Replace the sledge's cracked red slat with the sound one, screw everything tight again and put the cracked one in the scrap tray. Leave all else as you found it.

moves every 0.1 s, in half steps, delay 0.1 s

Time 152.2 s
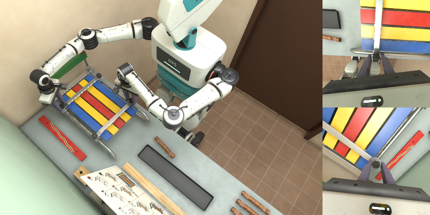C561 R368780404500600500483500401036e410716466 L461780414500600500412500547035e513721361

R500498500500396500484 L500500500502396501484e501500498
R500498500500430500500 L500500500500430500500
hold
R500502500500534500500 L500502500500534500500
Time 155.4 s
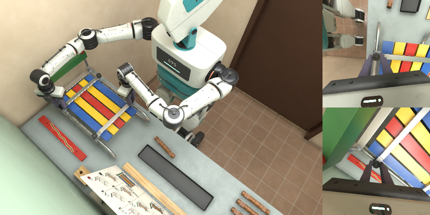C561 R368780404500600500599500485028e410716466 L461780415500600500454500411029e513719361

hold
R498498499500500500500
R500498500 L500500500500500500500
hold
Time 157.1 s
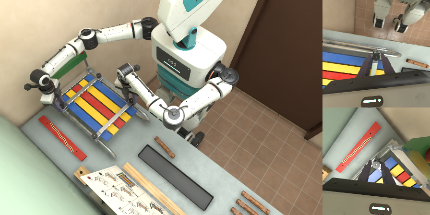C561 R368780404500600500506500600036e410716466 L461780414500600500593500463036e514720361

R500502500500390500500 L500502500500390500500
R500502500500390500500e501494498 L500500500500390500500e501496498
R500500500500390500500 L500498500500390500500
R500498500499390502500 L500498500501390498500
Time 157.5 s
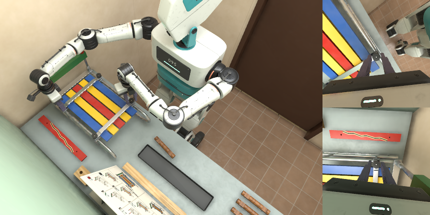C561 R368780404501600500423501563036e410716466 L461780415500600500585500553036e514720361

R500500500499390502500 L500500500501390498500
R500502500502390501500 L500502500500390500500
R500500500502390501500e502494496 L500500500500390500500
R501500498500390500500 L500500500500390500500e500498500
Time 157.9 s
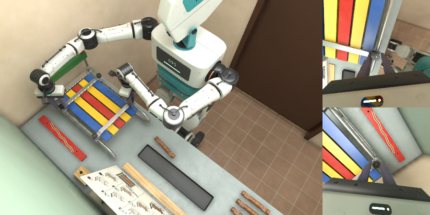C561 R368780404500600500401500485036e410717466 L461780415500600500517500598036e513721361

R500500500500390500500 L500500500500390500500
R498500499500390500500 L500500500500390500500
R498500499500390500500 L500500500500390500500
R500500500500390500500 L500500500500390500500
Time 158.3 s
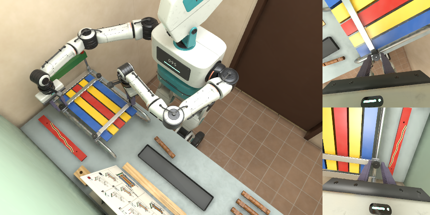C561 R368780404500600500445500417036e410716465 L461780414500600500439500579036e513721361

R501500503500390500500 L502500501502390501500e501500498
R499500502500390500500 L500500500502390501500
R498500499498398499484e501496503 L500500500500396500484
R501500498498430499500 L500500500500428500500
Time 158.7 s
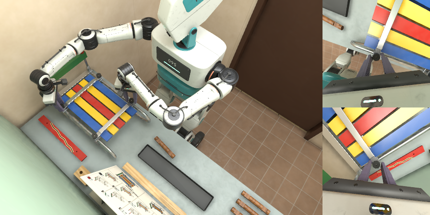C561 R368780404500600501525500403036e410717466 L461780414500600500400500507036e513722361

R500500500
R500500500500532500500 L500502500500532500500
R500500500500580500500 L500500500500580500500
R500500500500600500500 L500500500500602500500
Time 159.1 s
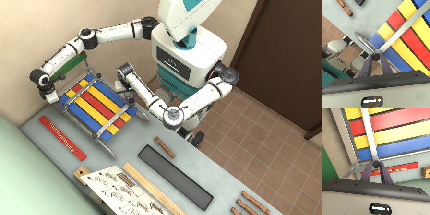C561 R368780404500600500544500410027e410716466 L461780414500600500401500486029e513722361

R500500500500604500490e500496500 L500500500500606500500
R500500500500604500500 L500500500500604500500
R500500500500604500500 L500500500500604500500
R500500500500604500500 L500500500500604500500e501492498
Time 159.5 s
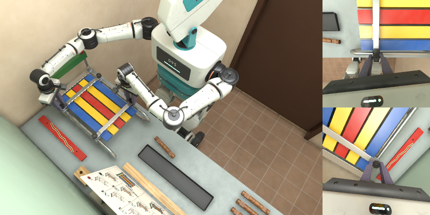C561 R368780404500600500469500405027e410716466 L461780415500600500420500560029e513722361

R501500498500606500500 L500500500500604500500
R501500498500606500500e501492498 L500500500500604500500
R501500498500604500500 L500500500500604500500
R500500500501604498500 L500500500500604500500
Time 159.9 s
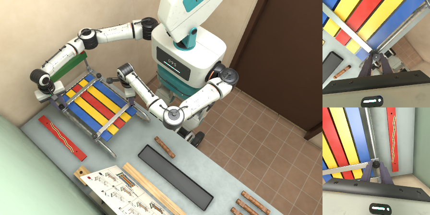C561 R368780404500600500410500456027e410716466 L461780415500600500486500599029e514721361

R500500500500604500500 L500500500500606500500e500490500
R501500498500604500500 L500500500500606500500
R501500498500604500500 L500500500499604502500
R501500498500604500500 L500500500499604502500
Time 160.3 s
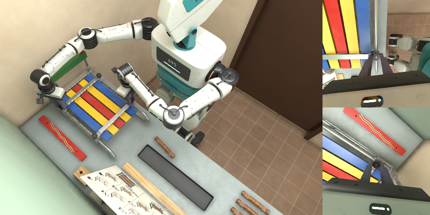C561 R368780404500600500403500523027e410716466 L461780415500600500553500585029e513720361

R500500500498604499500 L500500500500604500500
R500500500498604499500e498496499 L500500500499604502500
R500500500498604499500 L500500500499604502500
R500500500498604499500 L500500500500604500500
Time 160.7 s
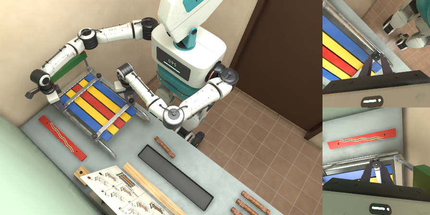C561 R368780404500600500457500590027e410716466 L461780415500600500599500513029e513720361

R500500500498606499500 L500500500500606500500e500496500
R500500500498606499500 L500500500500606500500
R500500500498604499500 L500500500500604500500
R500500500498604499500e499498502 L500500500500606500500
